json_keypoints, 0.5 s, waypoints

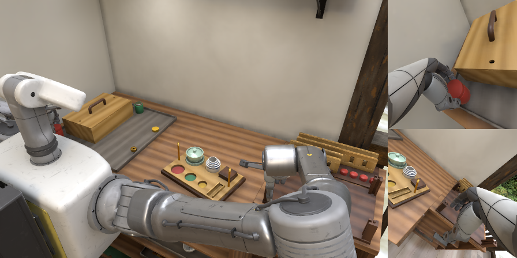R 447 -441 176, 0 0 -100, 100 9 0, 70, tips 12 8 134, 25 94 136, 6 94 135, -11 94 131. L 440 575 82, 2 1 -100, -71 -70 -2, 47, tips 13 -19 134, 26 -82 135, 7 -82 135, -11 -46 61. Base. Camera -247 -572 866, 71 41 -57, 49 -87 -2
{"right": {"points": [446.3, -440.9, 296.5, 401.9, -445.2, 176.4, 491.2, -436.8, 176.6], "thumb": [11.6, 7.9, 133.9], "index": [24.7, 94.1, 135.7], "middle": [6.4, 93.5, 135.3], "ring": [-11.3, 94.2, 131.3]}, "left": {"points": [438.4, 573.7, 202.4, 416.7, 551.8, 81.7, 464.3, 598.8, 83.1], "thumb": [13.3, -18.5, 133.9], "index": [26.4, -81.5, 135.4], "middle": [6.9, -81.8, 135.0], "ring": [-10.8, -46.1, 60.5]}, "base": [0.0, 0.0, 0.000]}

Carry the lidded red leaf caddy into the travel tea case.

{"right": {"points": [447.0, -441.1, 296.4, 401.7, -445.3, 176.6, 491.2, -436.9, 176.2], "thumb": [11.4, 7.4, 133.8], "middle": [6.5, 93.5, 135.3], "ring": [-11.3, 94.4, 131.3]}, "left": {"points": [441.2, 565.7, 262.9, 424.4, 548.3, 142.4, 461.9, 585.3, 143.4], "thumb": [15.3, -44.1, 127.9], "index": [24.7, -68.0, 133.0], "middle": [6.5, -68.0, 131.0], "ring": [-10.8, -45.6, 60.6]}, "base": [0.6, -0.2, 0.000]}
